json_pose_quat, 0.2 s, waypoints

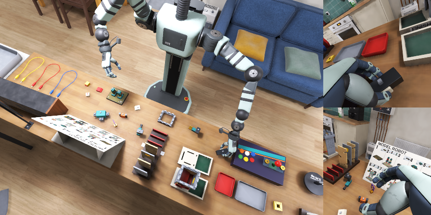R 451 -216 319, -1 58 -82, 100 0 -1, 45, tips 13 10 104, 20 68 105, 5 68 105, -8 34 55. L 543 524 41, 18 -26 -95, -81 -59 1, 27, tips 12 -20 104, 20 -59 105, 5 -60 105, -8 -34 51. Base. Camera 959 208 1154, -43 -12 -89, -38 92 6
{"right": {"position": [0.451, -0.216, 0.319], "rotation": [0.218, -0.675, -0.673, -0.209], "gripper": 0.045, "thumb": [0.013, 0.010, 0.104], "index": [0.020, 0.068, 0.105], "middle": [0.005, 0.068, 0.105], "ring": [-0.008, 0.034, 0.055]}, "left": {"position": [0.543, 0.524, 0.041], "rotation": [0.075, 0.880, -0.447, 0.141], "gripper": 0.027, "thumb": [0.012, -0.020, 0.104], "index": [0.020, -0.059, 0.105], "middle": [0.005, -0.060, 0.105], "ring": [-0.008, -0.034, 0.051]}, "base": [0.000, 0.000, 0.000]}

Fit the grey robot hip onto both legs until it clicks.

{"right": {"position": [0.451, -0.216, 0.320], "rotation": [0.219, -0.675, -0.673, -0.210], "middle": [0.005, 0.067, 0.105]}, "left": {"position": [0.536, 0.491, 0.072], "rotation": [0.079, 0.868, -0.469, 0.139], "gripper": 0.013, "thumb": [0.015, -0.043, 0.096], "index": [0.018, -0.047, 0.102], "middle": [0.004, -0.048, 0.101], "ring": [-0.008, -0.034, 0.049]}}
